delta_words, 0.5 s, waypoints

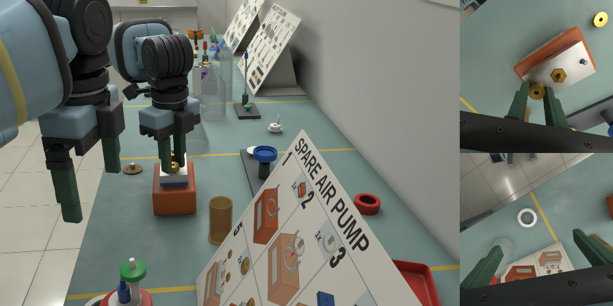R -172 287 468, 0 100 0, 15 0 99, 110. L -104 386 717, 0 100 -1, 63 1 78, 24. Base. Camera 494, 1 45 89, 100 -2 0

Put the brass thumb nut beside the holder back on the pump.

R away 1 L down 2 away 2 cw 62 tipright 1 close 24 B500500500
